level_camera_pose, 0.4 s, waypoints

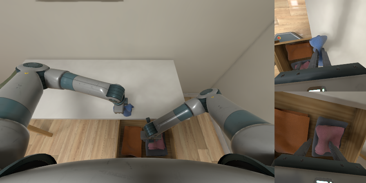R 98 867 163, 8 100 0, 100 -8 0, 78. L -97 656 323, 0 98 21, 1 -21 98, 14. Base. Head 0 55. Camera 1628, 0 82 57, 100 0 0
R525717291508600500600492500078 L476664331500598521501479598014 B500500500 E500500

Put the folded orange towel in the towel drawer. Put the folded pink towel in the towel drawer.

R525702291 L476664331500598521500479598009
